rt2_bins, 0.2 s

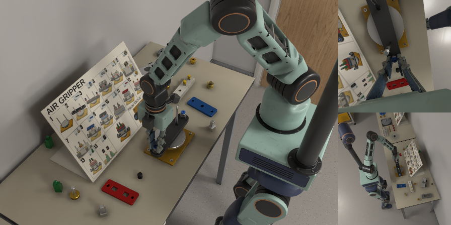R 363 184 91, 0 0 -100, -100 4 0, 18. Base. Camera -53 844 1054, 34 -61 -72, -87 -50 1

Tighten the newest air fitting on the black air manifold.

0 128 128 128 128 129 76 237 128 128 128
